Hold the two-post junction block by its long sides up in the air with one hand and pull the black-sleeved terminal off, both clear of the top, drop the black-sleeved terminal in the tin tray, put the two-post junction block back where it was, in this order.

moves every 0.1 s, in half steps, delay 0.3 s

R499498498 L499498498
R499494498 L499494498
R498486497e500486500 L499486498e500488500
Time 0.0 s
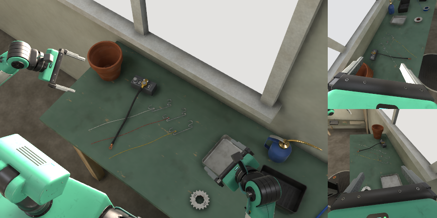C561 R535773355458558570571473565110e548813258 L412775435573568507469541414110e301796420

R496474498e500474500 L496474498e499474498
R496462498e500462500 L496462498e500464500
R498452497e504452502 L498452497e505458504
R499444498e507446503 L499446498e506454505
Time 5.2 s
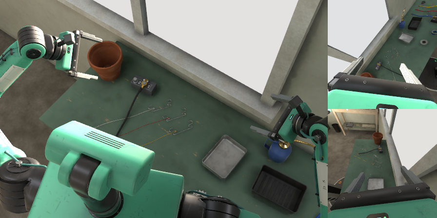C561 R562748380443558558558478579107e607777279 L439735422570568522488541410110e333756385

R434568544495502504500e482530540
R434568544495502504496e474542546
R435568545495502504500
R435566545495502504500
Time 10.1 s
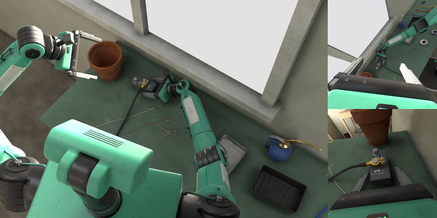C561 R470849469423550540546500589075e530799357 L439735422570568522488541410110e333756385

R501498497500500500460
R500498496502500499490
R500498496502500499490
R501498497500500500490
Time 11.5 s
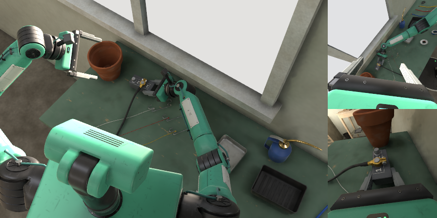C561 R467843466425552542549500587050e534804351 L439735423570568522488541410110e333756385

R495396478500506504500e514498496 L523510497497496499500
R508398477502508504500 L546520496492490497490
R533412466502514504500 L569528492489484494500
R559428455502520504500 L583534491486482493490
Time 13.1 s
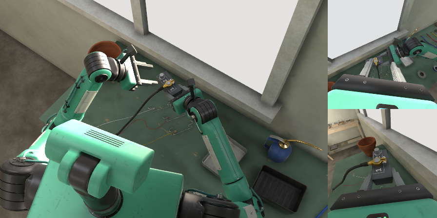C561 R503800431455551574586500552050e561815311 L488758419570565529529511405044e407802380

R548488469503516501500 L558546503494496496500e564520440
R527492482 L548546506e537514458
R508494492500504500500 L543546508499502498500
L534542509499506498500
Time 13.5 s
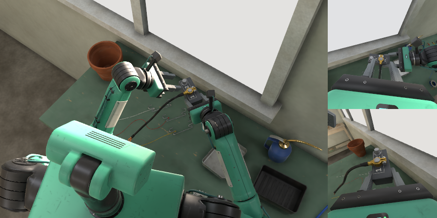C561 R520796421468551580593500537050e565815299 L505768419571564530538501407041e425808366

R496496500 L527534508500506500500
R497496499503498501500 L517520504500504500500
L506506499
hold
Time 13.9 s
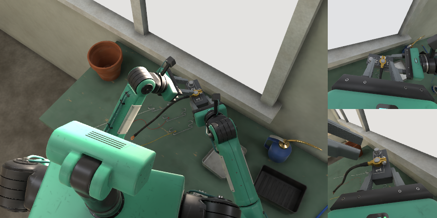C561 R522796420471551581594500534050e565815299 L515778421572564527535500406041e428810362

hold
R497496497
hold
hold
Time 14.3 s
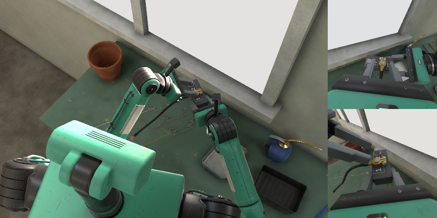C561 R522796419471550581594500534050e565815298 L517780421572564526534500406041e428810362

R494496496 L496496495
hold
hold
R497494497
hold
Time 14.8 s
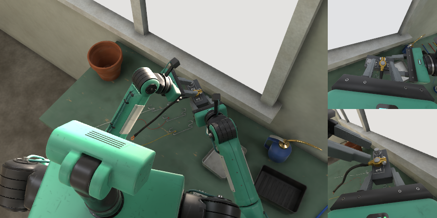C561 R522796419471550581594500534050e565815298 L516780421572564526534500406041e428810362

hold
L506510498
L514524498498498501500
L514528498
L511522500
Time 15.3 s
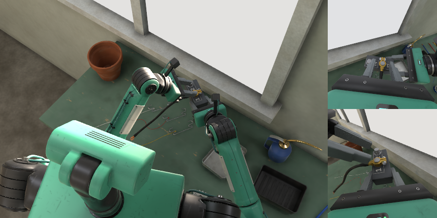C561 R522796419471551581594500534050e565815298 L516780421572564526534500406041e428810362

L509518501
L507518501
Le494500502
L499502498
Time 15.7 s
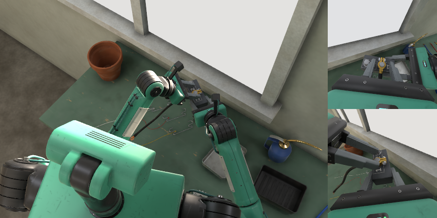C561 R522796419471550581594500534050e565815298 L520786421572565526535499406041e429811359

hold
L497498497500500500460
hold
hold
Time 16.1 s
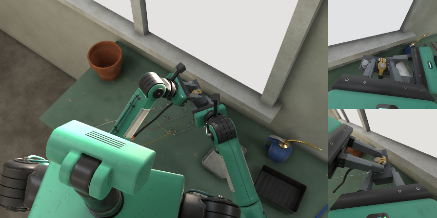C561 R522796419471550581594500534050e565815298 L521788422572565526535499406041e428811359

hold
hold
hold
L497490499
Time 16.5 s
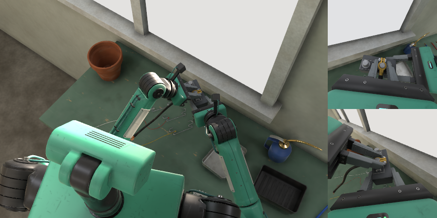C561 R522796419470550581594500534050e565815298 L521788422571565526535499406024e428811359

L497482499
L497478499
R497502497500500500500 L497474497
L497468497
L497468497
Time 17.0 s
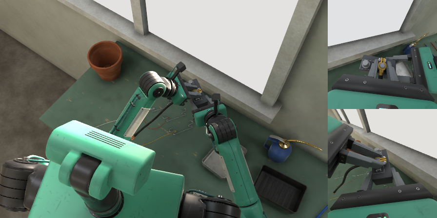C561 R522795419470549582594500534050e565815298 L521786422571565526535499406024e429810360

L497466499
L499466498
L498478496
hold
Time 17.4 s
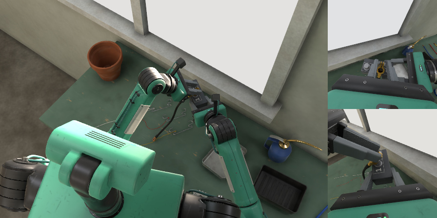C561 R522796419470550581594500534050e565815298 L521779422571565526535499406019e431808363

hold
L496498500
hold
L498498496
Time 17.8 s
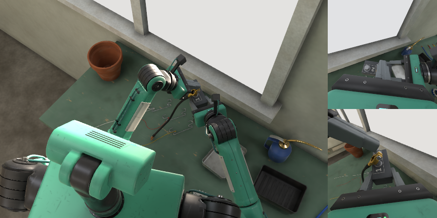C561 R522796419470550581594500534050e565815298 L521777422571565526535499406000e433807364

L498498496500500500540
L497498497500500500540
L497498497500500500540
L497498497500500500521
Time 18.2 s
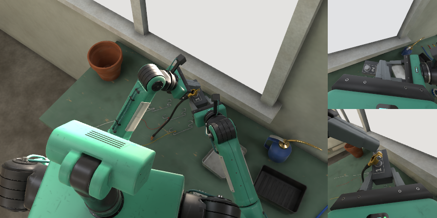C561 R522796419470550581594500534050e565815298 L521777422571565526535499406001e433807364

hold
hold
L497502497
L492520497
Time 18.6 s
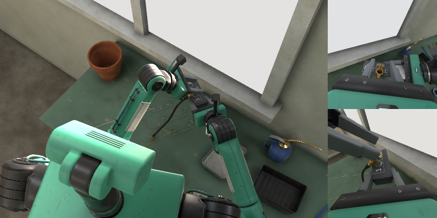C561 R522796419470550581594500534050e565815298 L521777422571565526535499406044e433807364

L489536496
L489536496
L491528495
L496524495
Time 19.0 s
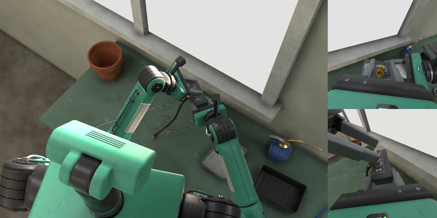C561 R522796419470550581594500534050e565815298 L520781421571565526535499406044e431809361

L497520497
L497510499
L497502499
hold
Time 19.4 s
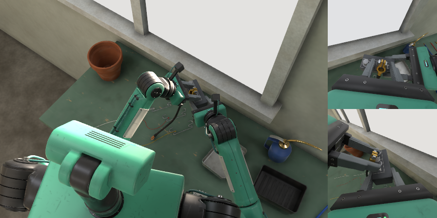C561 R522796419470550581594500534050e565815298 L520787421571565526535499406044e429811358

L497498497499500498460
L497498497499500498460
L497498497500500500460
L497498499500500500475
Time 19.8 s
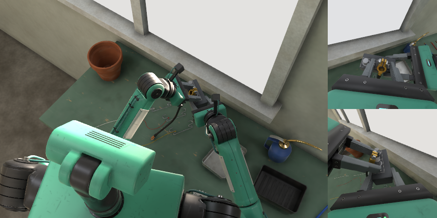C561 R522796419470550581594500534050e565815298 L520788421572565526535499406043e428812358

hold
hold
hold
hold
hold
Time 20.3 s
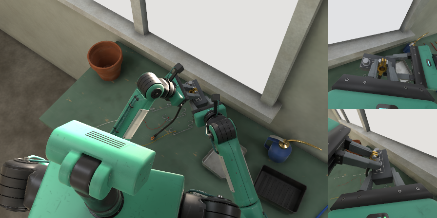C561 R522796419470550581594500534050e565815298 L520788421572565525535498406024e428812358

L497488497
L494478496e500492515
L494468496
L492464497
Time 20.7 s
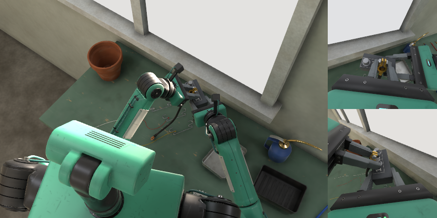C561 R522796419470550581594500534050e565815298 L519788421572565525535498406024e429811358

L492458497
L492454497
L494454496
L494462496
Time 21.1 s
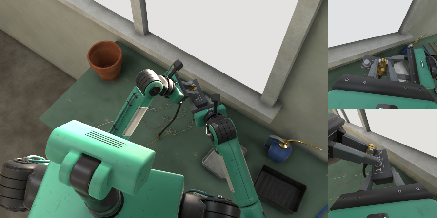C561 R522796419470550581594500534050e565815298 L519781421572565525535498406024e430809361

L494478496
hold
hold
hold
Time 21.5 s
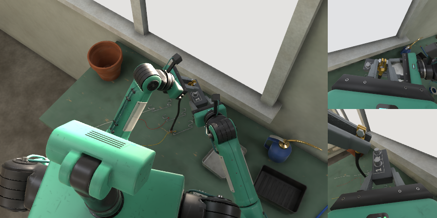C561 R522796419470550581594500534050e565815298 L518773421572565526535498406024e433806364

hold
hold
hold
hold
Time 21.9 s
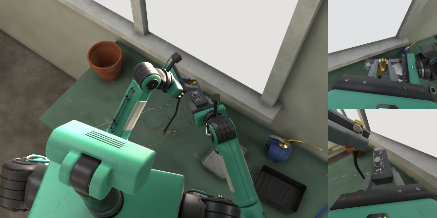C561 R522796419470550581594500534050e565815298 L518773420572565526535498406024e433806364

hold
hold
hold
R516494482 L499504478501506506500
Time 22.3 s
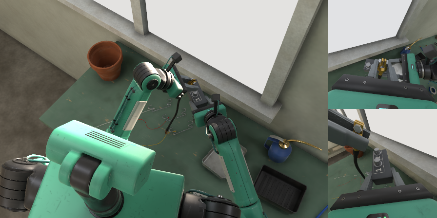C561 R522796419470550581594500534050e565815298 L518773420572565526535498406024e433806364

R537492465502504499500 L504512455500514511500e495500504
R557490450502506499500 L508518431498522516500e494500502
R570488440500506500500 L508524418497528519500e502500499
R575486435500506500500 L509526414496530521500e507500497
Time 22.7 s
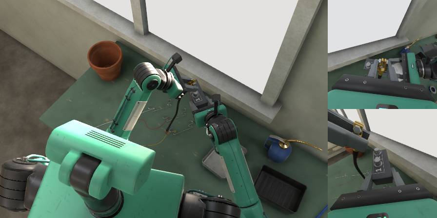C561 R525796417471550581594500534050e568814293 L518774418571567523532500405024e432807364

R575488435502506499500 L510528413496530521500e510498498
R575488435502508499500 L519534418498530520500e499494509
R576488435500508500500 L529548425497526519500e492492517
R577488436500506500500 L544564451497518512500e499498503
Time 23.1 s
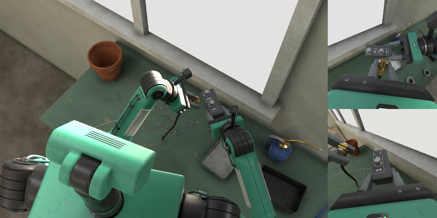C561 R540794404475550583596500529050e578807275 L521780400563577508512501401024e433807363

R577490436502506499500e516450410 L560574477498508505500e509506485
R577490436502508499500 L567578489e509504490
R577488436500508500500 L565580494502500499500e506500498
R577488436500508500500 L560582498e502496506
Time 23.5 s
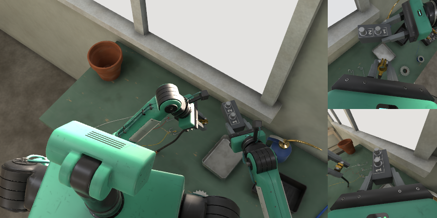C561 R558792390479550584597500525050e584795254 L529792387554584497495500400024e433807364

R579490436500508500500 L558586499e505494507
R577490436502508499500 L556588498e508492508
R572490441502508499500e469480448 L551588498e510490509
R556492454 L541578500e509488511
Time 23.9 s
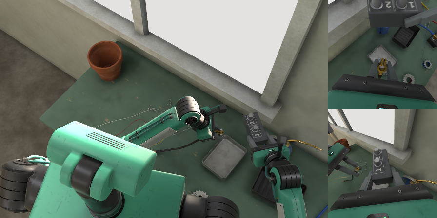C561 R575790376483550585598500519050e583784236 L543811386554584497495500400024e434806364

R539494468500504500500 L529566501e508490508
R519496483 L518556501e506496499
L511552500e504498500
L508546499e504498500
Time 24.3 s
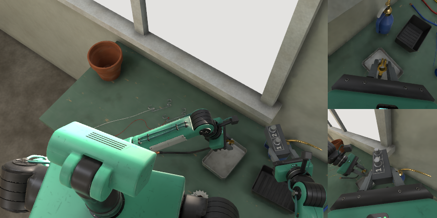C561 R589788364486550586599500516050e578779227 L554829385554584497495500400024e436804366

L505538502
L502520499499500498500
L497506499
hold
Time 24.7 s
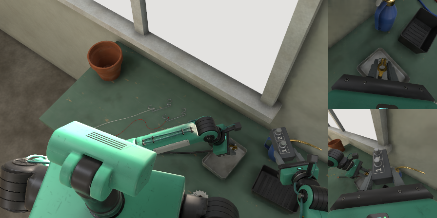C561 R591788363487550586599500515050e578779227 L557841385554584498495500400025e437804365

hold
hold
hold
hold
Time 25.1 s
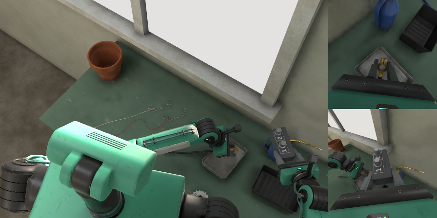C561 R591788363487550586599500515050e578779227 L557843385554584497495500400024e437804365

hold
R497496497
hold
hold
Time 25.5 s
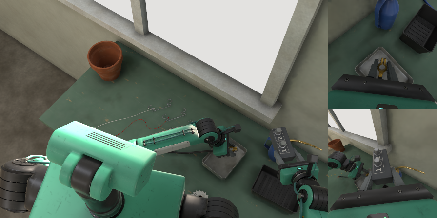C561 R591788363487550586599500515050e578779227 L557843385554584497495500400024e437804365

hold
hold
L499510498
L499520498501500497516e499498507
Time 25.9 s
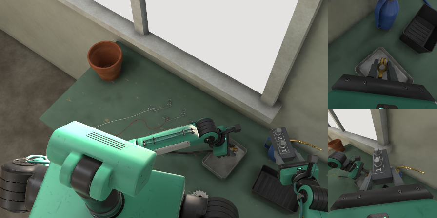C561 R591788363487550586599500515050e577779227 L557843385554584497495500400024e437804365

L499516498e498496510
R497496499
hold
L497498497500500500500
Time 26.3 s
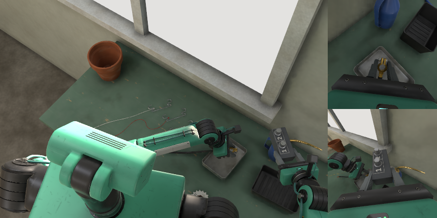C561 R591788363487550586599500515050e577779227 L557846385554584498495500400040e436804366

hold
hold
L493472499
R494496501 L487442499
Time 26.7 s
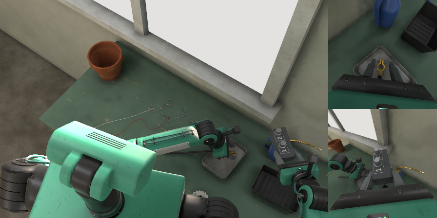C561 R591788363487550586599500515050e577779227 L557846385554584498495500400040e436804366

R474498511502498499500 L483416501e492488523
R454502524503494501500 L478404499
R432506540503490501500 L464400502e493500505
R417510551502488499500 L449406509499500498500e487510495
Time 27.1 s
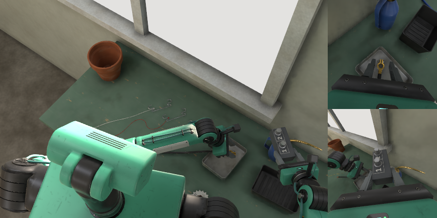C561 R590789364487550586599500515050e578780228 L556838385554584498495500400040e435803369

R410510554502486499500 L429426513500498496500e473526477
R407510553501486502500 L412444518499498494503e464540457
R407510553501486502500 L400462521499498494500e458544448
R408508555502486499500 L394474522499496494500e449538457
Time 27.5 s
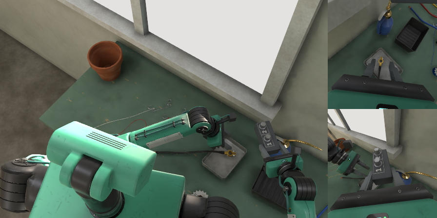C561 R575791374481550585598500522050e584784238 L547817387556583498495500400040e430805368

R408510555502486499500 L394480522499496494500e437528475
R408510555503486501500 L393482524499498494500e426520490
R408510555501486502500 L393482524501498493500e421514495
R408510555501486502500 L395480523501498493503e421510495
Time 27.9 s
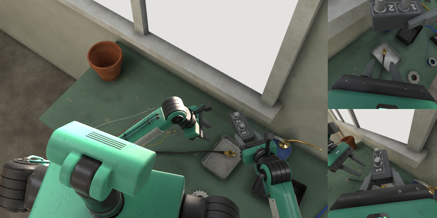C561 R556794386473550582595500532050e587793255 L526809392560580499498500400043e418814359

R408510555503486501500 L396480521499496494500e423506494
R408512555503486501500 L394478522499496494500
R410512554503486501500 L394480522499498494500
R410512554500486500500 L395480523499498494500
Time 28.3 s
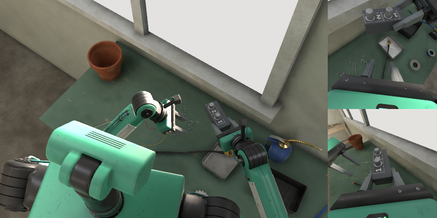C561 R536798399464550579591500542050e582804275 L503805397564577500500501400046e401816357

R408510555500486500500 L397480523499498494500
R409510556503486501500 L395480523501498493503
R411512556503486501500 L396478521501498493500
R410514554501486502500 L398478520499498494500
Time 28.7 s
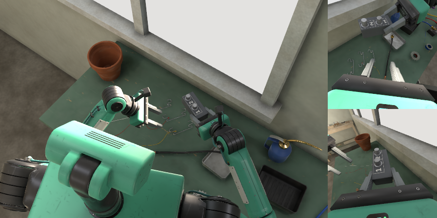C561 R517801412456550574586500551050e572812294 L481801403568573502502500400046e384816354

R413520555501486502500 L400480521499498494500
R416526558503486501500 L407482520499498494500
R423534559503486501500 L428484516500498496500
R428542559500486500500 L452488510501498497500
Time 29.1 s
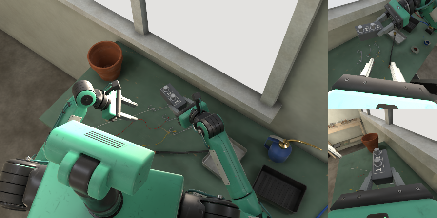C561 R497805425448550569580500560050e561815311 L458796408572569503504500400049e368814350

R435552561500486500500 L477494503
R441558560501486502500e456490560 L495498498
R446562558501484502500e457488558
R451564558503484501500
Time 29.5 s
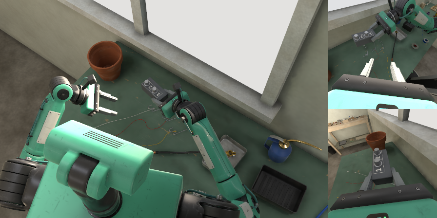C561 R480814438441550563573500569050e552814325 L443793412574567504505500400049e361812348

R459568561503484501500 L501498497
R473570564500482500500
R497568564500478500500e459460576
R517562560500478500500e454456574
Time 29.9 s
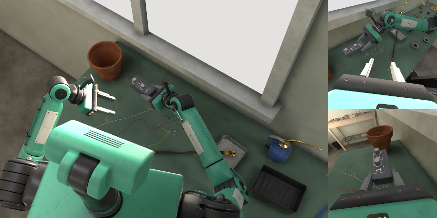C561 R468828452433550555564499577050e543810338 L443793412574567504505500400049e361812348

R522548545500482500500
R517534530503488501500
R511526515503494501500
R509518507
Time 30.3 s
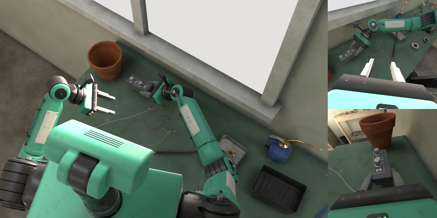C561 R468843466425550544550500586050e535801354 L443793412574567504505500400049e361812347

R504508500500500500500
hold
hold
hold
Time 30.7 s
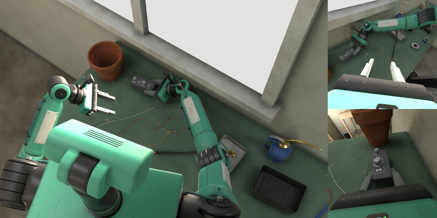C561 R470848469423549541546500589050e531798358 L443793412574567504505500400049e361812347

hold
L504498498
L506498498
hold
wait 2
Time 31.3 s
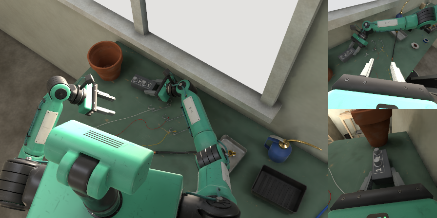C561 R470848469423549541547500588050e531798358 L443793412574567504505500400049e361812348

R503502497499500498528
hold
hold
hold
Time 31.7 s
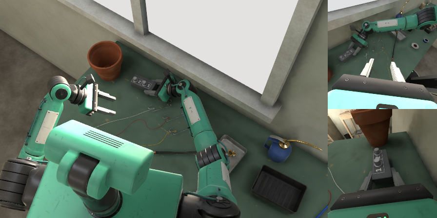C561 R470849469423550540547500588065e531798358 L444793412574567504505500400049e361812348

R510496493500504500505
R530492485499510498500
R549486468498518496505
R557474450496524495500
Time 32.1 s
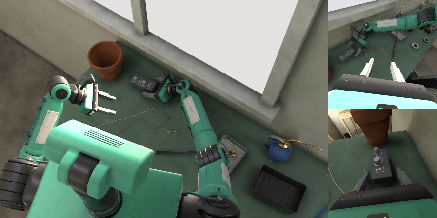C561 R470849469424550541548500588083e532799357 L444793412574567504505500400049e361812348

R553462436496526495500e575536422
R537454430495526493500e561530424
R522458434492522492500e541522439
R514466451493516494500
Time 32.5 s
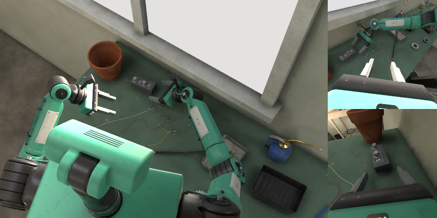C561 R482844460434555552562500579088e548806342 L444793412574567504505500400049e361812348

R509478470497510497503
hold
hold
R501498497500500500500
